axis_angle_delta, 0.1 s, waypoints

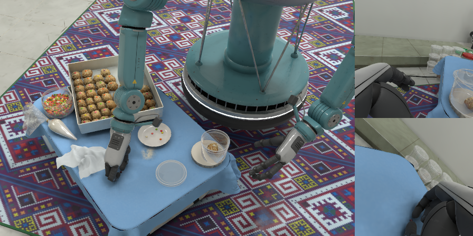R 562 -275 -4, 2 -3 -100, 99 -12 3, 2, tips 18 34 106, 18 60 108, 6 43 74. L 428 92 37, 3 -75 -66, -100 -4 0, 95, tips 15 8 124, 21 -102 125, 4 -102 126. Camera 1102 39 851, -67 -18 -72, -28 96 2

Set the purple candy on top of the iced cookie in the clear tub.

right position: 0.0 0.3 0.0; rotation: 0.31 -0.41 0.86 0.4; gripper: 0.3; thumb: 0.0 0.0 0.1; index: 0.0 -0.1 0.1; middle: 0.0 0.0 0.0
left position: 0.0 0.0 0.0; rotation: -0.53 0.03 0.85 0.5; gripper: 9.5; thumb: 0.0 0.0 0.1; index: 0.0 0.0 0.0; middle: 0.0 0.1 0.0
